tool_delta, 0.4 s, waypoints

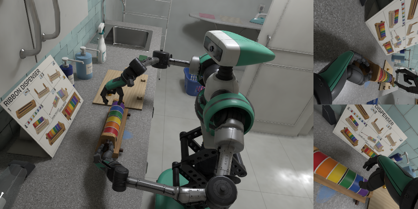R -127 671 900, 0 100 0, -100 0 4, 43, tips 15 17 125, 24 76 126, 6 75 125, -10 40 66, -21 39 59. L -116 739 678, 4 0 100, 73 -68 -3, 25, tips 15 -27 124, 23 -66 125, 6 -67 126, -10 -40 66, -21 -39 60. Base. Camera 1725, 8 59 80, 99 -13 0

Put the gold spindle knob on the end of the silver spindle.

R403525504500500500489t500504499i500496499m500497499r500500500l500500500 L500500500500500457501t499500500i500500500m500500500r500500500l499500500
